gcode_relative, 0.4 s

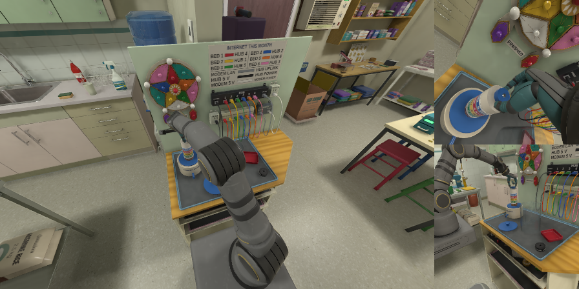R 615 117 258, 2 -1 -100, 96 -28 2, 16, tips 14 20 104, 12 61 106, 5 36 62. Base. Head -18 44. Camera 17 134 765, 68 -22 -69, -31 -95 0

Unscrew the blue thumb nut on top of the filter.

G91 G1 X2.4 Y-2.2 Z4.4 A0.4 B-0.7 C44.5 S0.1
M100 (thumb) 0.6 9.4 -1.4
M100 (index) 0.7 -7.9 -1.6
M100 (middle) 0.1 -0.1 -2.5
